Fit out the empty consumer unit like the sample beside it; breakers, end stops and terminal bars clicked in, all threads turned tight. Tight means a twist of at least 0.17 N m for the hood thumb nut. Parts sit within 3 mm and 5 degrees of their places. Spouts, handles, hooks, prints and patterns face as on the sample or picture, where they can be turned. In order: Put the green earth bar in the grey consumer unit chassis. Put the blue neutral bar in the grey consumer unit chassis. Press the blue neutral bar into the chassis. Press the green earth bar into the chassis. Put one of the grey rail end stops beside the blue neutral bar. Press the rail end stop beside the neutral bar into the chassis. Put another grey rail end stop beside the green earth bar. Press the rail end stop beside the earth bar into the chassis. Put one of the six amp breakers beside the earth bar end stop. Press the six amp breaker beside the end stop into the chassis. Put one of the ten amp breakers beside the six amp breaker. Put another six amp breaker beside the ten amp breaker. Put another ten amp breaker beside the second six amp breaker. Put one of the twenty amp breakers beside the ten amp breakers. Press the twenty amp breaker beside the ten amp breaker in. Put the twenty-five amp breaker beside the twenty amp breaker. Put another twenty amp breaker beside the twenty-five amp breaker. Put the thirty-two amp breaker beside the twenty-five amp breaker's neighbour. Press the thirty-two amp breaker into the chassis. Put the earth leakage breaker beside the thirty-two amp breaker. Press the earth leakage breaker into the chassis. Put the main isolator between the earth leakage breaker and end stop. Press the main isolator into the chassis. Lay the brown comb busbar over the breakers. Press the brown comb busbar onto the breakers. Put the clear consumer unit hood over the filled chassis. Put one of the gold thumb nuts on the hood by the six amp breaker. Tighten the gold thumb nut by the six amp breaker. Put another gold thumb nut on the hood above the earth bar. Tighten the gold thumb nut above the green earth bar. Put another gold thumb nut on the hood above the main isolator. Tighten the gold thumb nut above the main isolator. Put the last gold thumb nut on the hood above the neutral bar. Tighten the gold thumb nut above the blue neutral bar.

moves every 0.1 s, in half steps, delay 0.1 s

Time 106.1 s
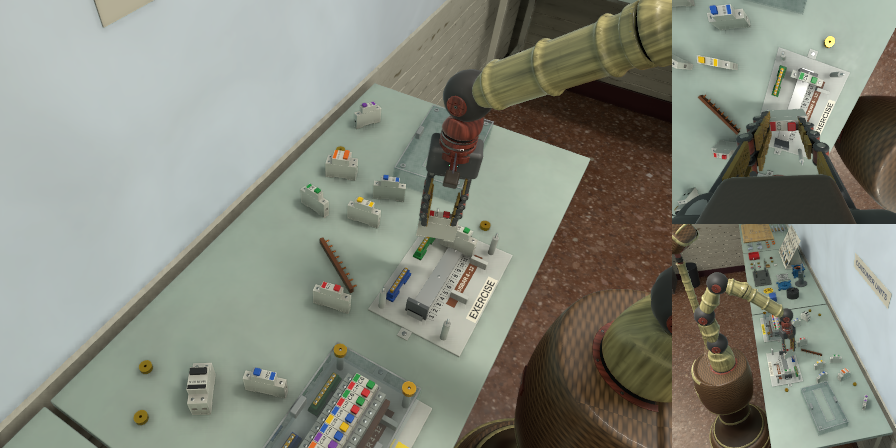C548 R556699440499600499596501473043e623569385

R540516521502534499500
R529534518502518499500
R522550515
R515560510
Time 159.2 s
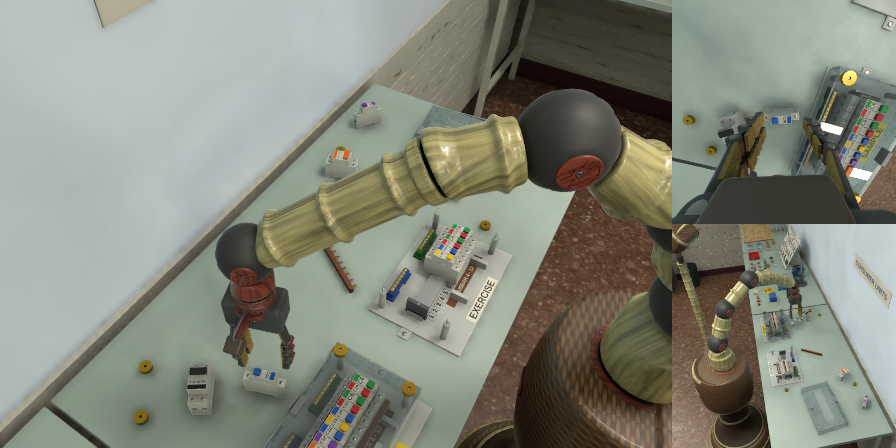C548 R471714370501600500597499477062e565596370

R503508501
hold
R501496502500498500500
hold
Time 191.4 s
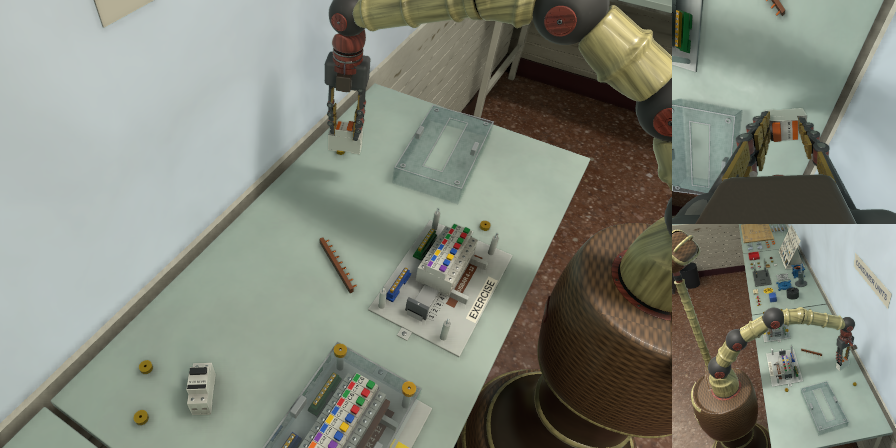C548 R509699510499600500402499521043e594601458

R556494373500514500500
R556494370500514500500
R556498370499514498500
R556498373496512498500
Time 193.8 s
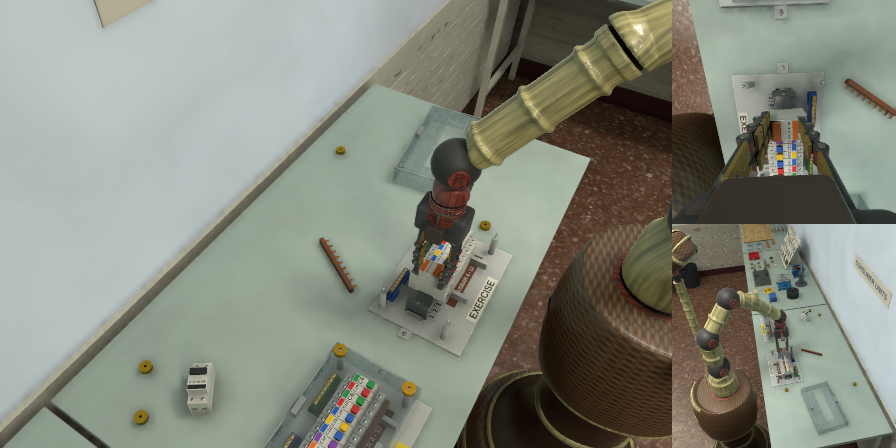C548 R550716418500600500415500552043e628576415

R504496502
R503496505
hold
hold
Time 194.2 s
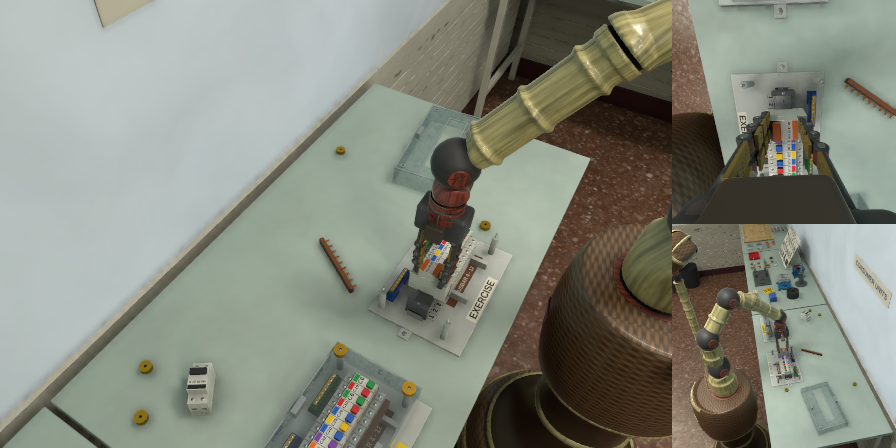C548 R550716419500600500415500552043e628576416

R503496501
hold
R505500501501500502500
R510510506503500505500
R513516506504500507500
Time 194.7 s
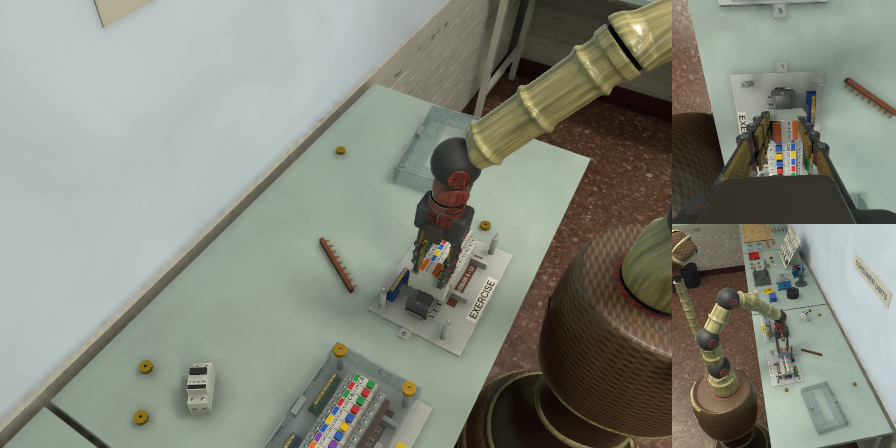C548 R550716419500600500415500552043e628576416

R510518506
R505516504
R500516504498500497500
R499516505497500495500
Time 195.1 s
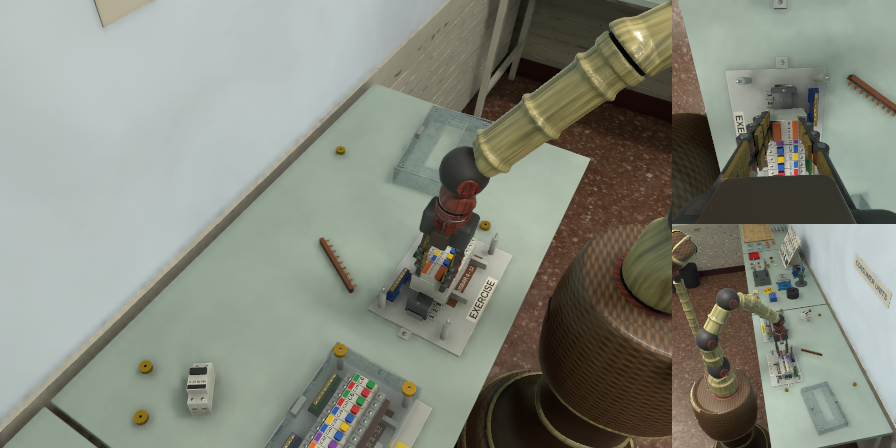C548 R552721420497600502415496552043e627577416

R500516504
R502510503499500498500
hold
hold
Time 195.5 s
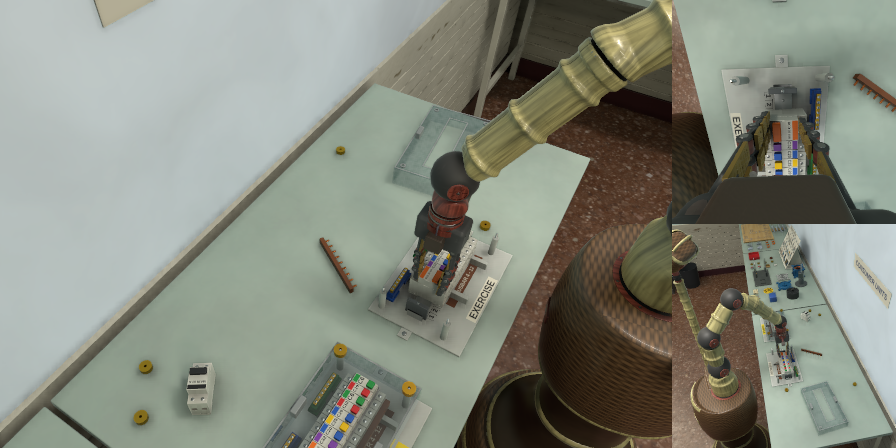C548 R551725420500600501415499552043e623579416

hold
hold
R504498502497500499514
hold
hold
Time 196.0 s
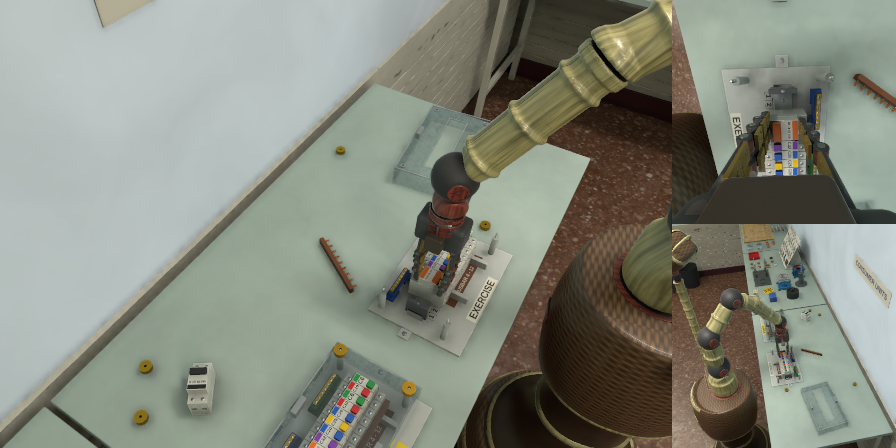C548 R551725420500600500415499552043e623579416

hold
hold
hold
R504502502
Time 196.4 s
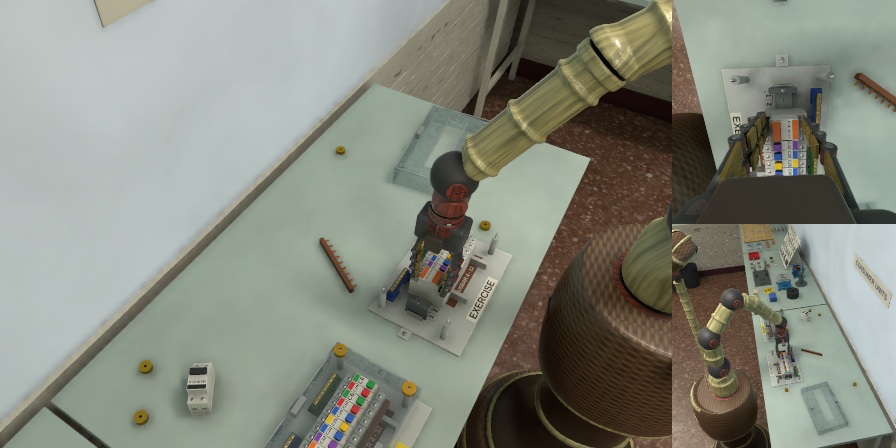C548 R551725421500600500415500552057e623579416

R507514508
R508524509
R508534509
R507542508503500501500
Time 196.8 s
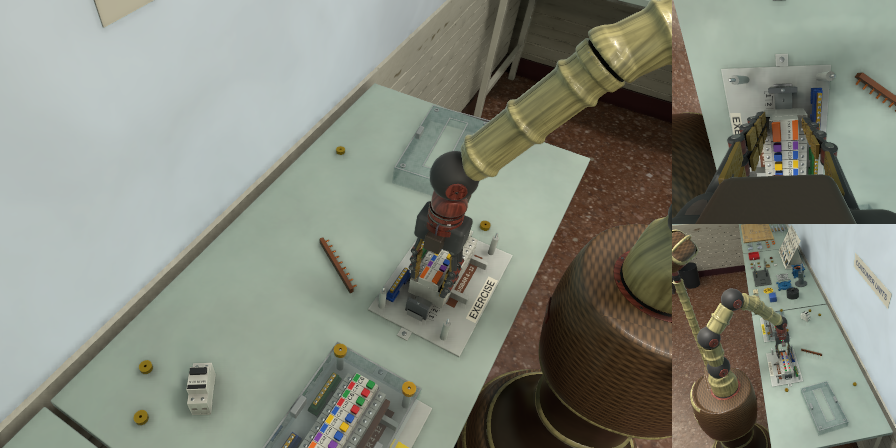C548 R551725421500600499415501553058e622580417

R507544508
R508536507
R508522507
R509506508
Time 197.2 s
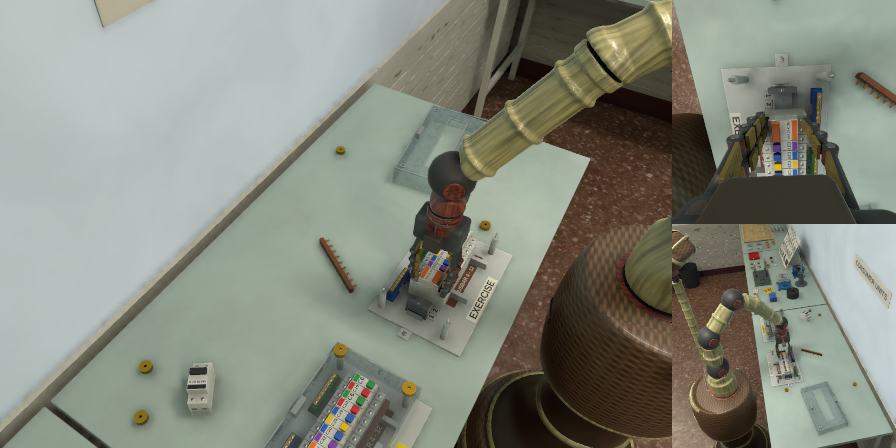C548 R551726421501600499415501553059e620580417

R509494508
R508488507
R507484500
R505486497
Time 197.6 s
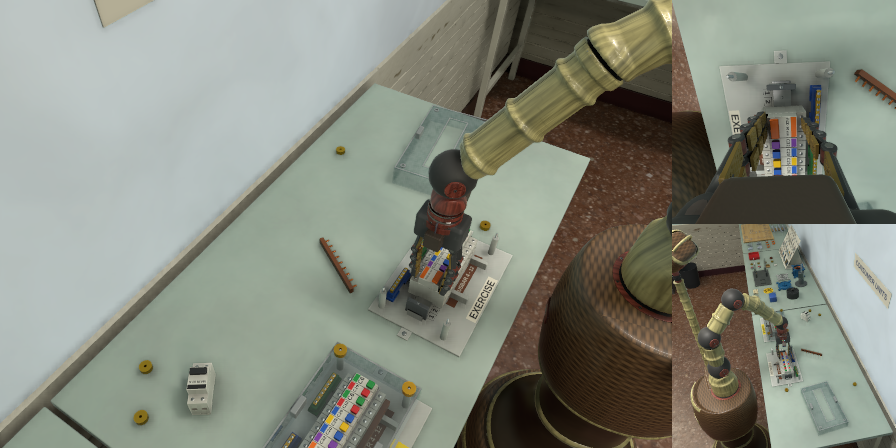C548 R551725422501600500415501553057e623579417

hold
hold
hold
hold
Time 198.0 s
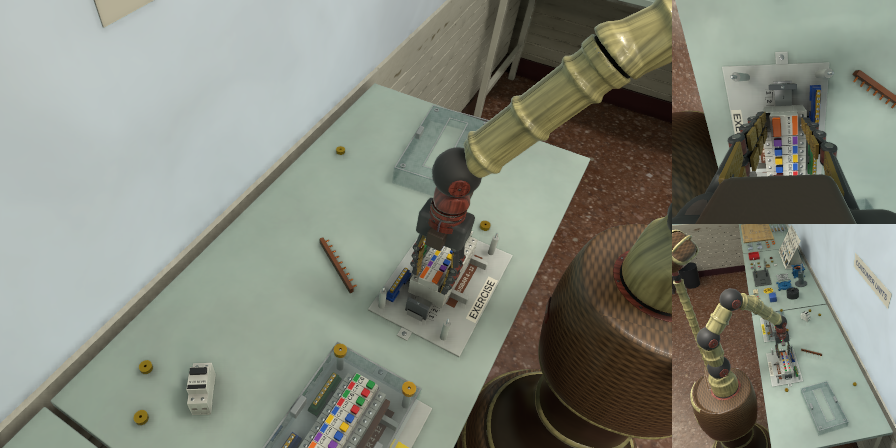C548 R552724421500600500415500553057e624579417

R504484502
R504470502
R503452501
R503444501
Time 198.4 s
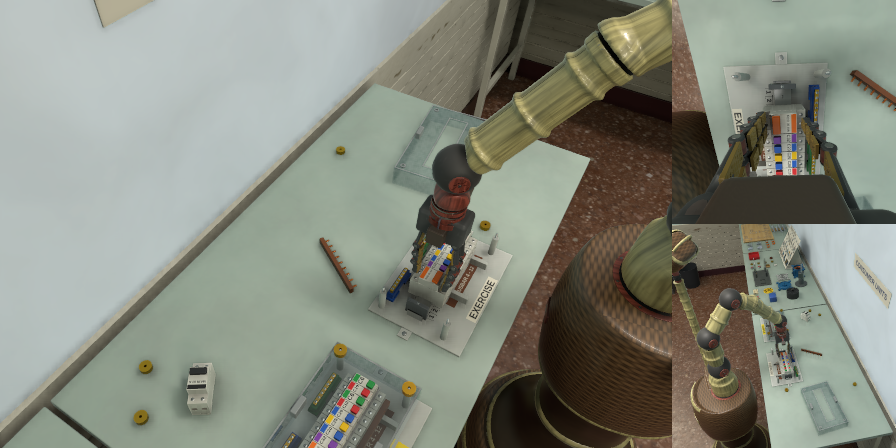C548 R552721422500600500415500553057e626578417

R503452501
R503468501
R501482502
hold
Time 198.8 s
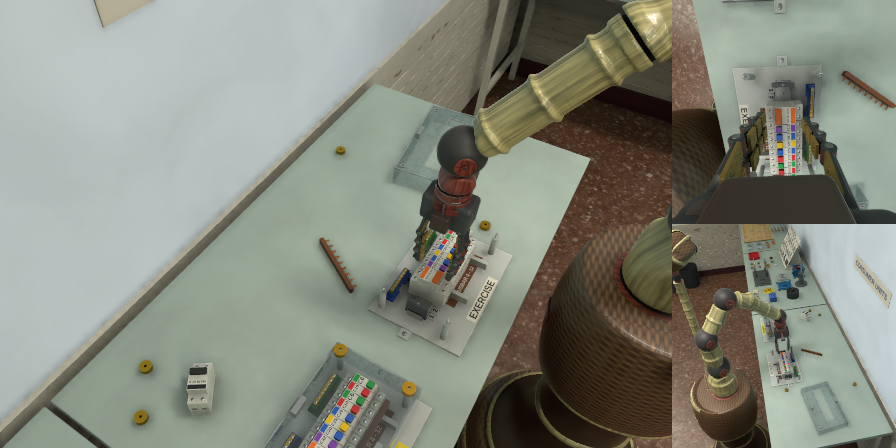C548 R552712422500600500415500553057e632575416

hold
hold
B501506500
B504518500
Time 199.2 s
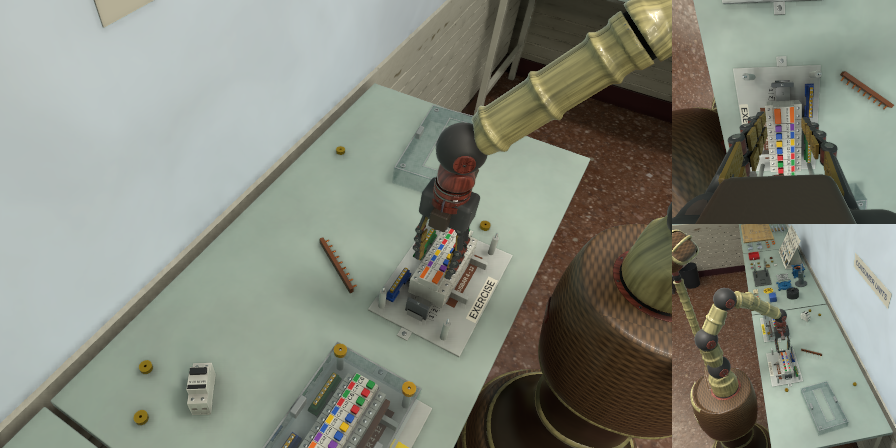C548 R552711422500600500415500553057e632574416

B506530500
B508541500
B510550500
B512558501
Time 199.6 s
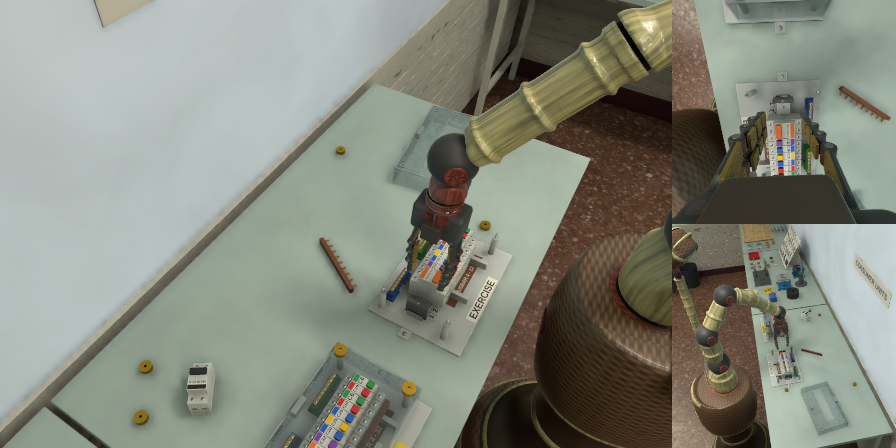C548 R546711412500600500415500553057e625575406

B513562501
B513563500
B512561500
B511557501
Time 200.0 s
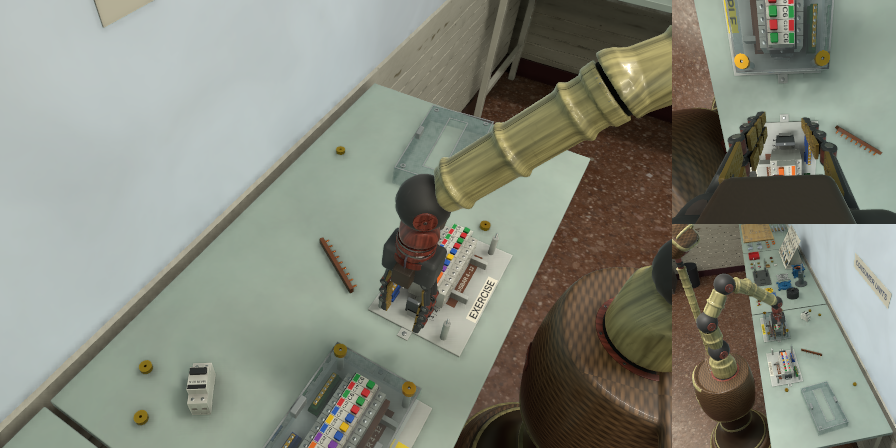C548 R531711389500600500415500553057e612574384

B510551501
B508542500
B506531500
B504518500
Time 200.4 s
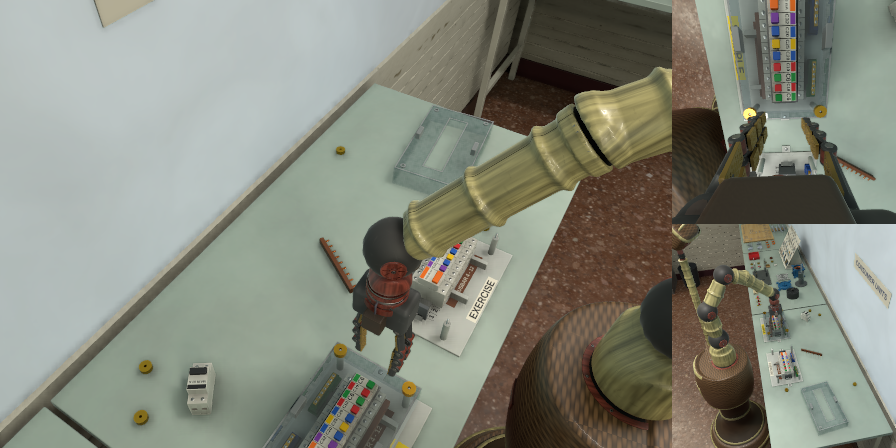C548 R520711369500600501415500553057e601574364

hold
hold
hold
hold
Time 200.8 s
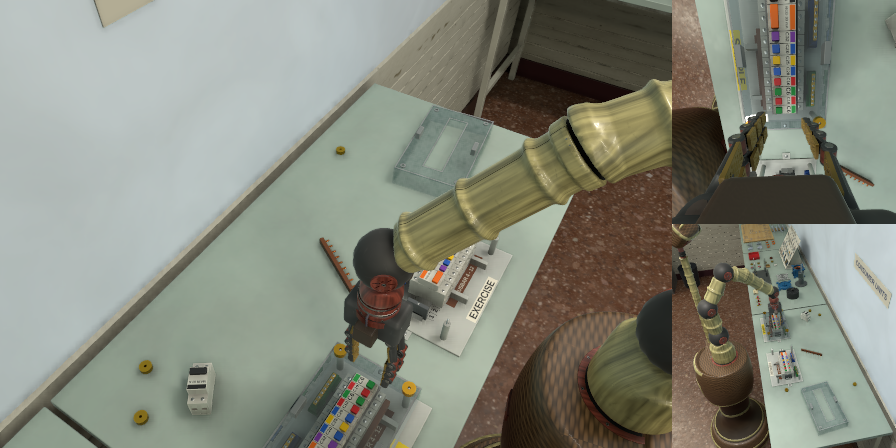C548 R518711366500600500415500553057e598574361

hold
hold
hold
hold
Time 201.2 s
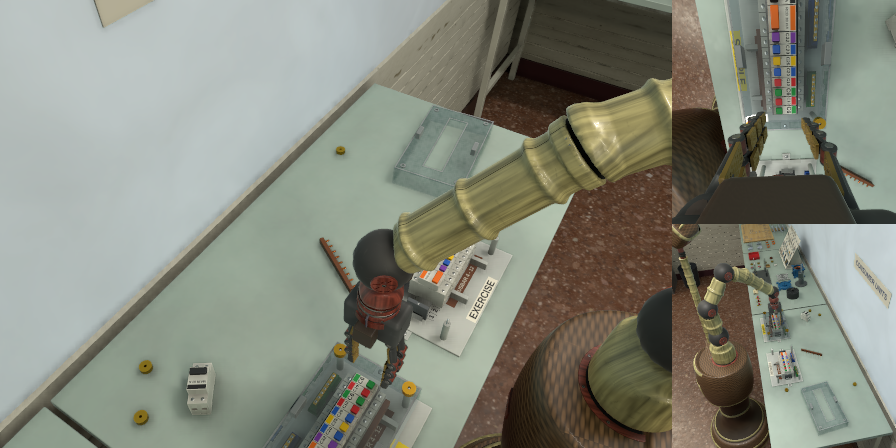C548 R517711365500600500415500553057e598574360

R488496503500506500505
R466498501500514500500
R434498501500524500500
R410498504500534500500
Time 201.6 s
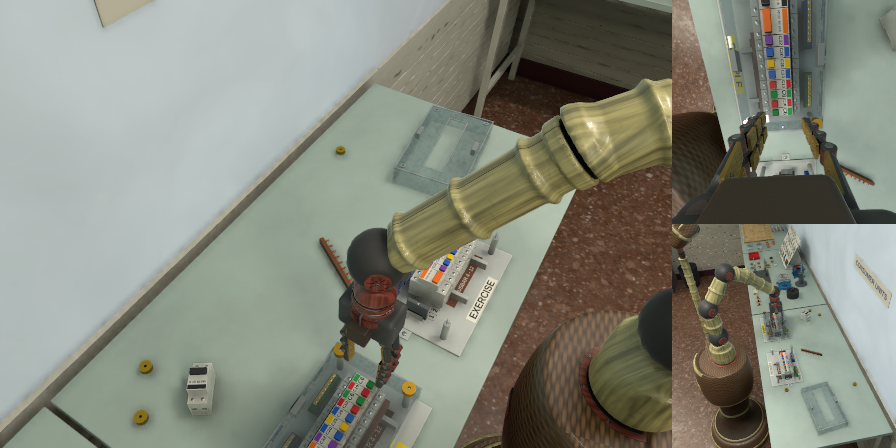C548 R514711366500600500418500557057e595575360

R387496505498544501500
R373496504499550503500
R367496506499552503500
R366496504499552503500
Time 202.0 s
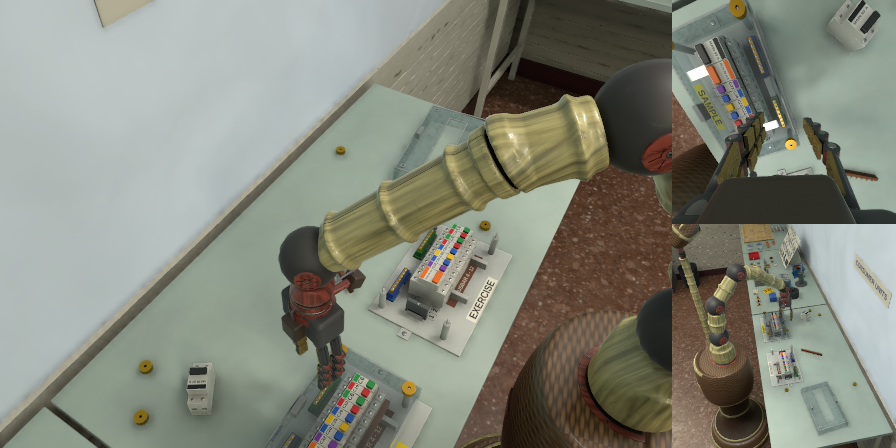C548 R490711366501600500439500579062e576583361

R366496504499552503500
R370496504499552503500
R386496503499550503500
R408500505500544504500
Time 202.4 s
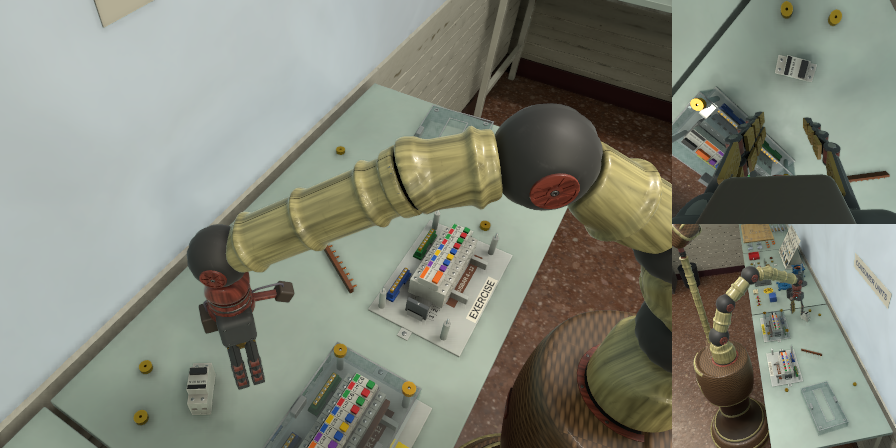C548 R461711367501600500474501596062e555596362

R435512503500528504500
R454524501499514503500
R475524501
R492516502
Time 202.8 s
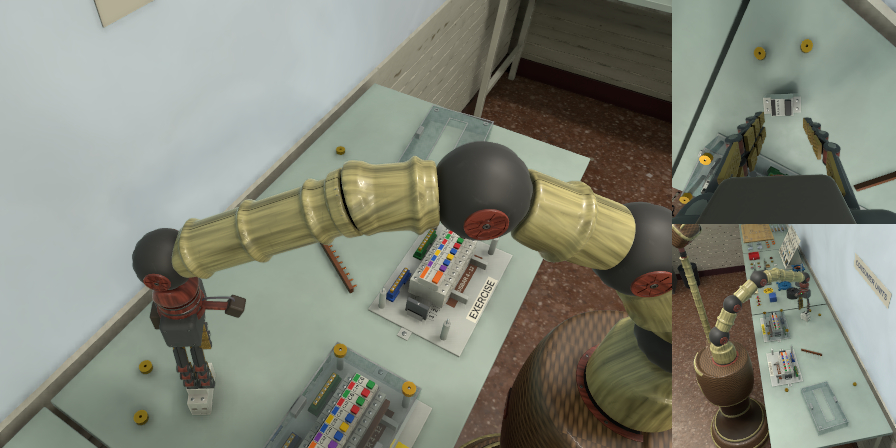C548 R444714368501600500496500600062e543608363

R503506501
R505498501
hold
hold
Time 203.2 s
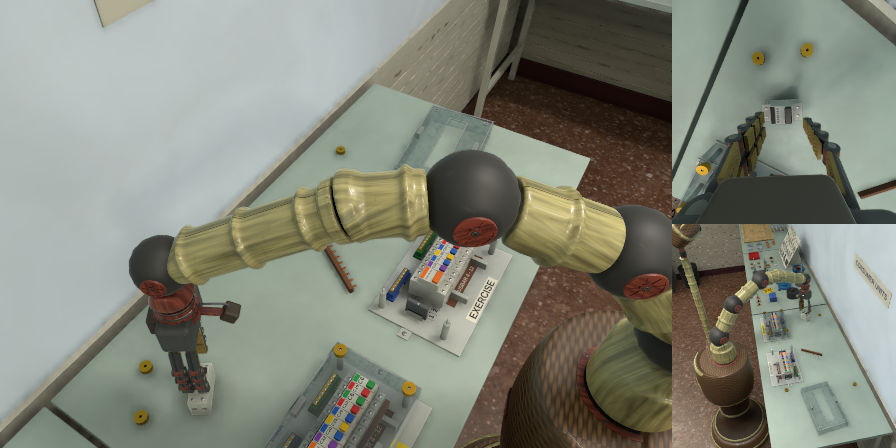C548 R443717368500600500497500600062e542610363

R501510497
R500522496501498502500
R501530497
R502530499500498500471
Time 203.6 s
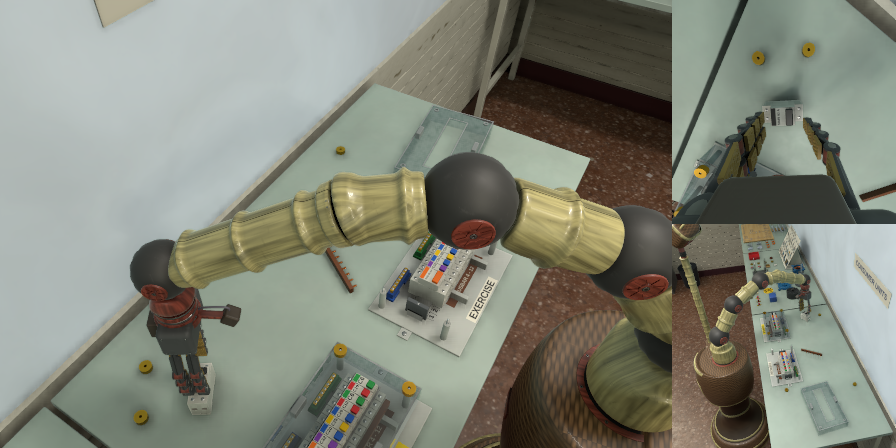C548 R443720367500600500496500600062e541611362

R503528501500500500500
R503522501
R504508500
hold
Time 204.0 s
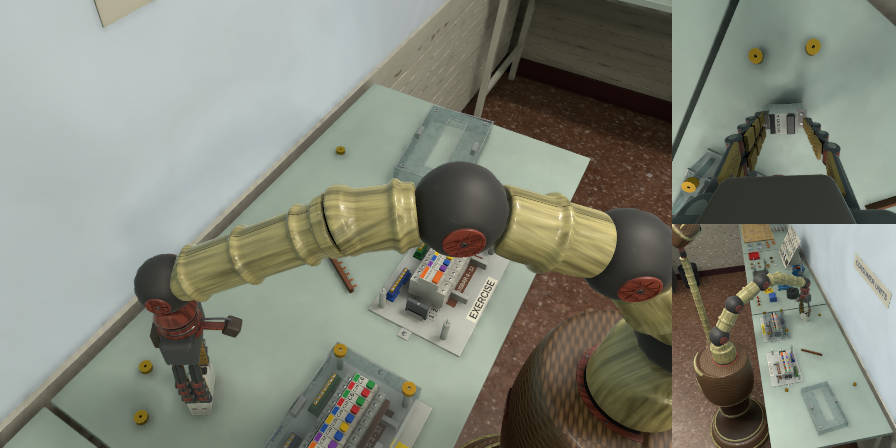C548 R442726367500600500496500600062e539614362

hold
R504496502
hold
hold
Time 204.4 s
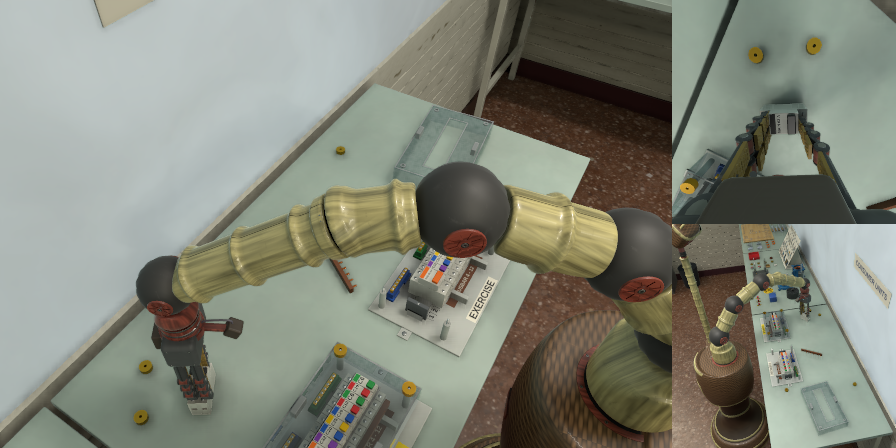C548 R443727367500600500496500600044e539614362

R503478501
R503456501
R501418502
R505394501
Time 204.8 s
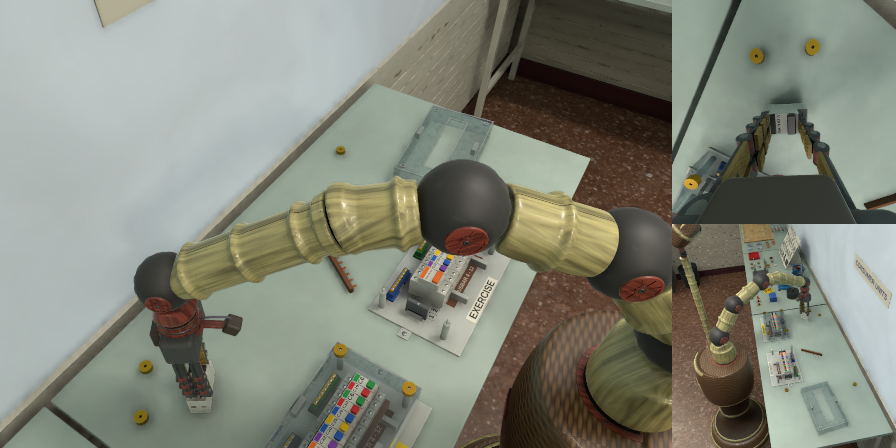C548 R442723367500600500496500600043e540612362

R516384507
R533398513500506500500
R552434523500528500500
R572470532499552498500
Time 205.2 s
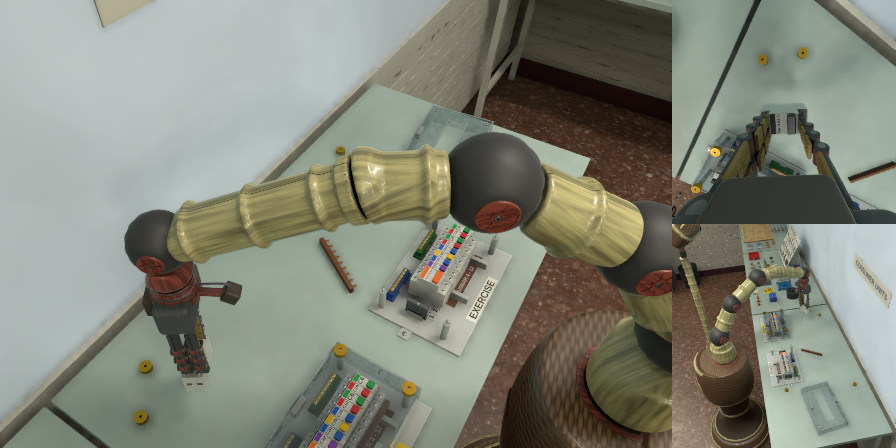C548 R446702368499600500497500600043e548602362

R597492543499568498500
R614494549498574501500
R626492554500576500500
R629492555499576498500
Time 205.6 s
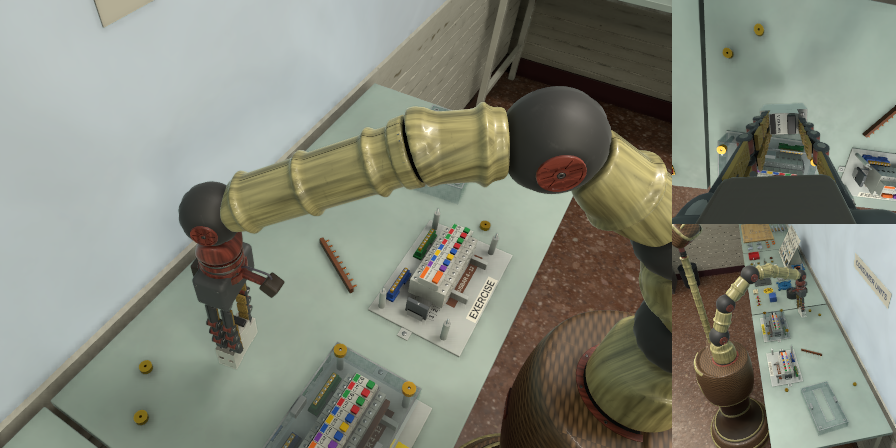C548 R465699376499600500542500591043e563589366

R626494554499576498500
R625496552499576498500
R625496552499576498500
R626496554499576498500
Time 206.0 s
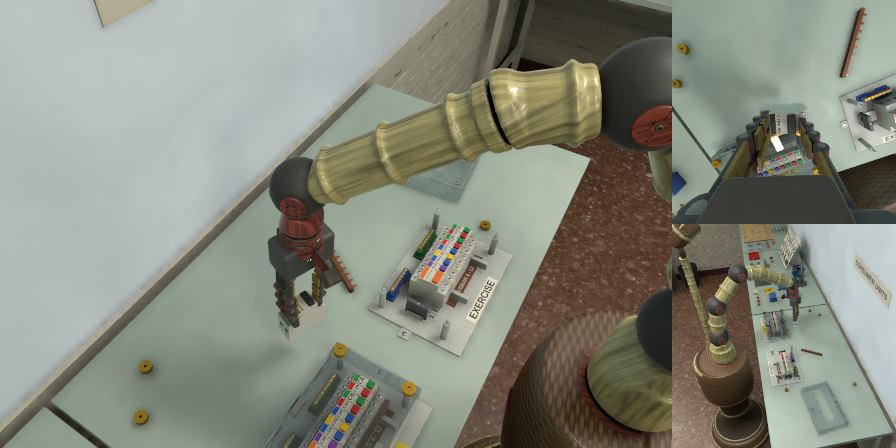C548 R492698387499600500585501553043e583579368

R625496557499576498500
R624496555500576496500
R622494554501574497500
R614496549501572497500
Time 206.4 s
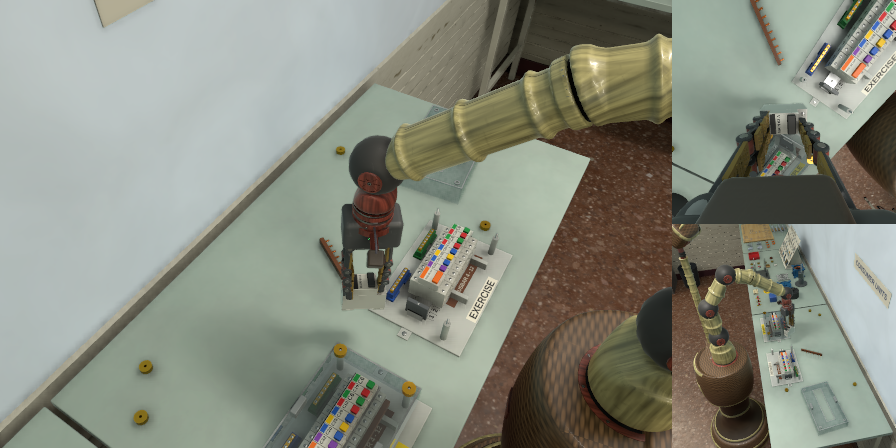C548 R519699399499600500600501499043e602572369

R592498539501564497500
R566502531501554497500
R547518526501534497500
R541538523
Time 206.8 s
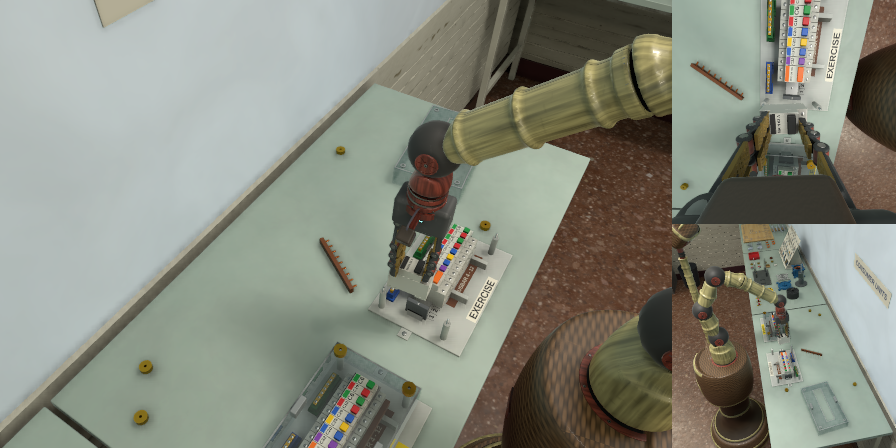C548 R539699407499600500588501452043e615570367

R529550518500502500500
R516552512
R507536505
R504518502
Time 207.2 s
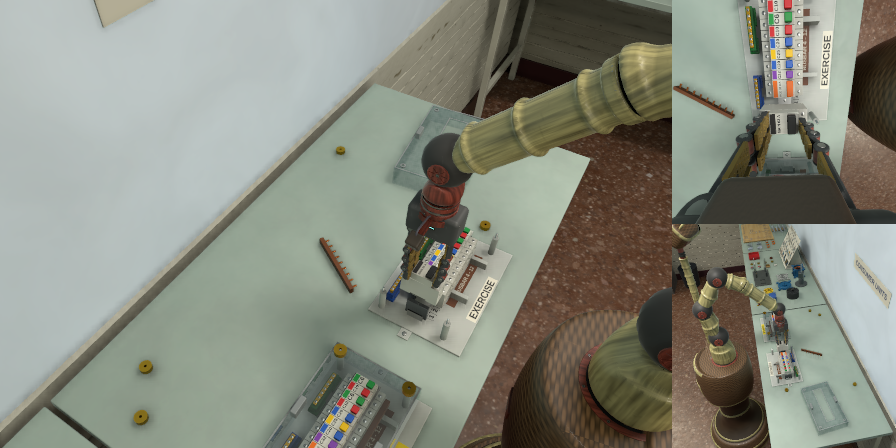C548 R545710411500600499585500447043e612572369

R503504501
hold
hold
hold
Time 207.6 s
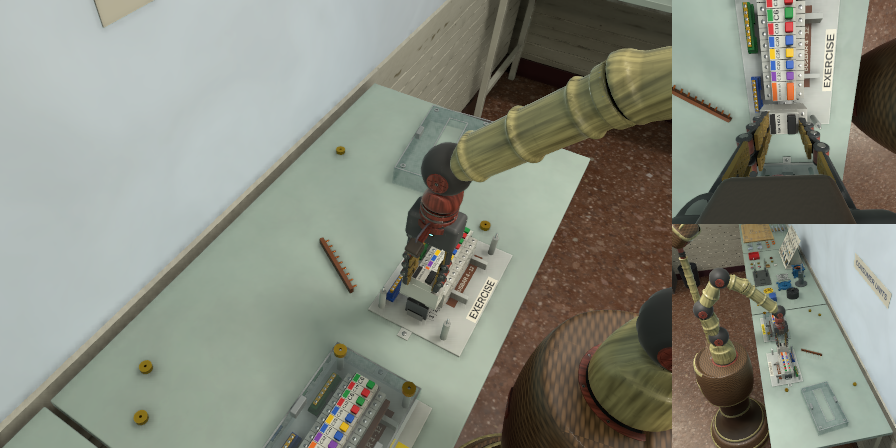C548 R545713411500600500585500447043e611573370

hold
hold
hold
R502496499
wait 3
R506498506
R509500508
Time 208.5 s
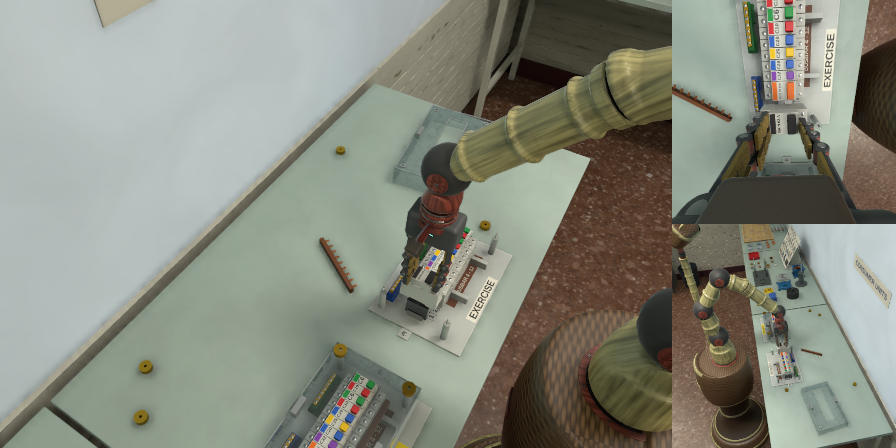C548 R545713411500600500585500447043e611573370

R509506508
R507510508502500499500
R505518504
R502522499
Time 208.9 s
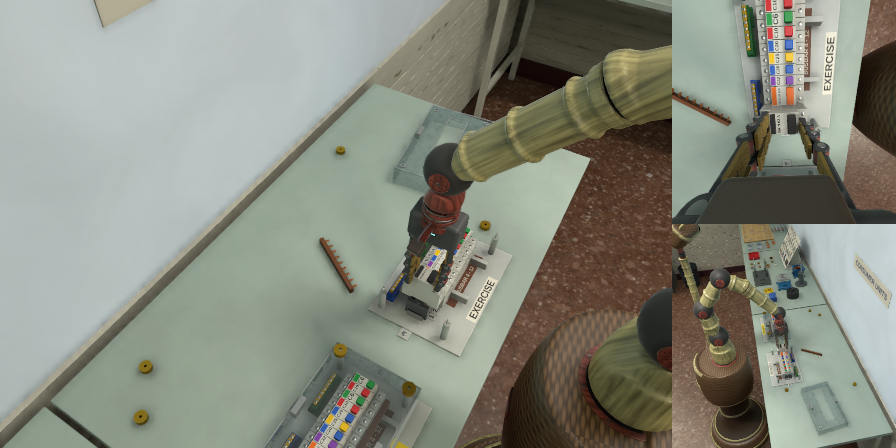C548 R546715413500600500585500447043e610573372

R502524499
R502520499
R503516501
R504516500
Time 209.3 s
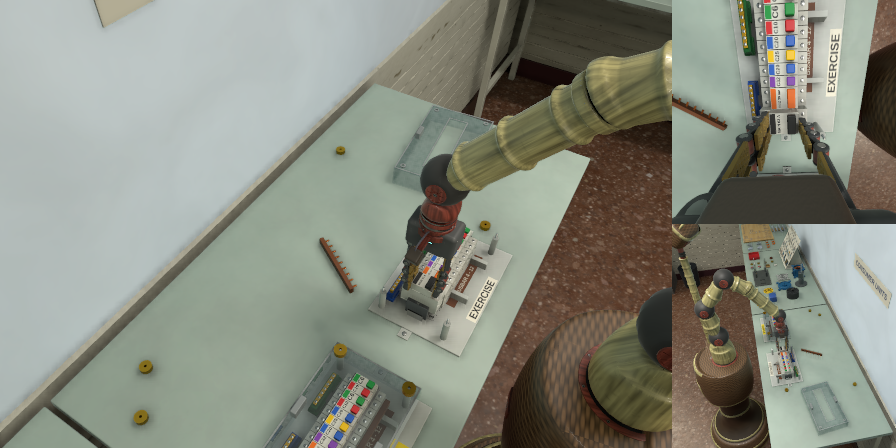C548 R546720413500600500585500447043e606575374

R503516498
R505514497
hold
R503498501
